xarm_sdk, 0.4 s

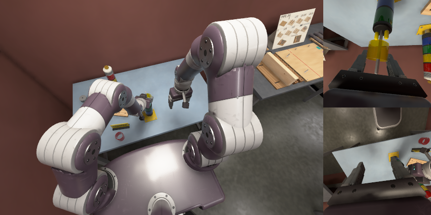R 330 -215 392, 0 0 -100, 0 100 0, 76. L 500 -78 266, 66 -39 -65, 51 86 0, 56. Base. Camera 5 -21 997, 47 -15 -87, -30 -95 0
right.set_servo_cartesian([329.8, -215.1, 392.0, -179.9, 0.3, 179.8])
right.set_gripper_position(684)
left.set_servo_cartesian([500.3, -78.3, 266.0, 179.6, 49.7, 149.1])
left.set_gripper_position(510)
base.move(0.0, 0.0, 0.0)

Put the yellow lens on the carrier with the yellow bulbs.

right.set_servo_cartesian([329.9, -215.2, 392.0, -179.9, 0.2, 179.8])
left.set_servo_cartesian([499.5, -74.8, 241.6, 179.6, 49.7, 149.1])
left.set_gripper_position(422)
base.move(-0.2, 0.1, 0.0)
